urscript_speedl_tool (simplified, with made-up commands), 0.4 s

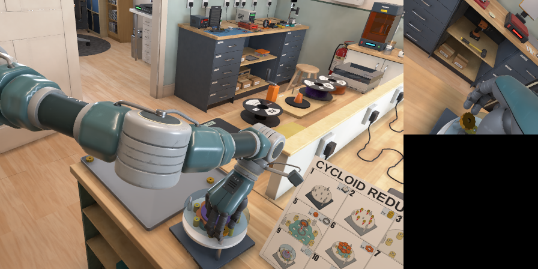R 116 536 487, 0 100 0, -73 0 -69, 32, tips 15 23 124, 24 70 125, 6 70 125, -10 40 66, -21 39 59. Base. Camera 659, 6 51 86, 99 -12 0

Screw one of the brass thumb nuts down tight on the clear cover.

speedl(in_tool([-0.001, -0.002, 0.001, 0.00, -0.01, -2.03]), a=5)
rq_move(172)
set_thumb([0.000, 0.000, 0.000])
set_index([0.000, 0.000, 0.000])
set_middle([0.000, 0.000, 0.000])
set_ring([0.000, 0.000, 0.000])
set_little([0.000, 0.000, 0.000])
set_base([0.000, 0.000, 0.000])
